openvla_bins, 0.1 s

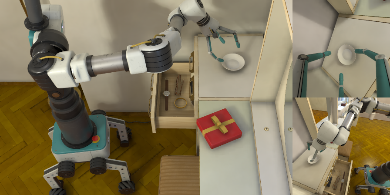R 370 -219 1621, 63 49 60, -75 20 63, 99, tips 0 -46 199, 52 30 199, -54 31 199. Camera 1566, -9 -61 -79

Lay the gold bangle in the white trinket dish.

109 132 130 133 131 141 124 128 128 128 126 127 128 131 126 128
